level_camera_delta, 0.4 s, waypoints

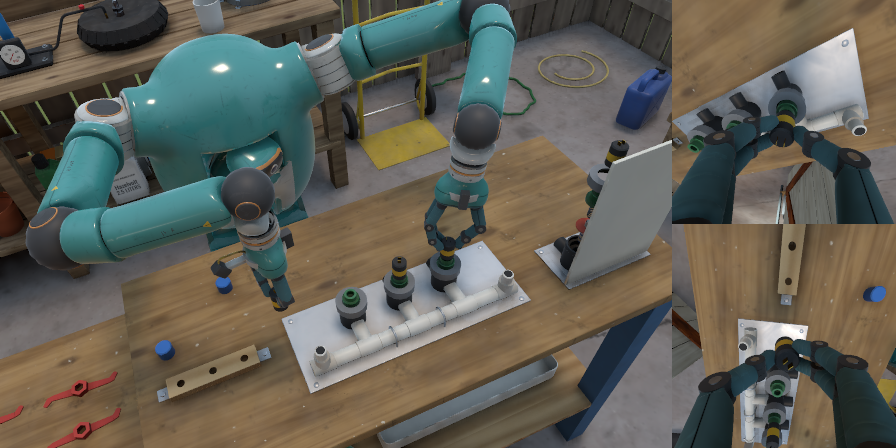R -160 709 502, 0 100 0, -52 0 86, 16, tips 0 -16 144, 12 17 146, -12 18 146. L 147 745 627, -13 98 -16, 99 12 -11, 15, tips 0 17 144, 12 -14 146, -12 -18 146. Base. Camera 1725, -6 73 68, 100 9 0

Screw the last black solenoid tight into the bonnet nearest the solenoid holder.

R600505539499443499485t500530483i500476489m500473488 L501500494498603500485t500471485i500523489m500529486 B500500500
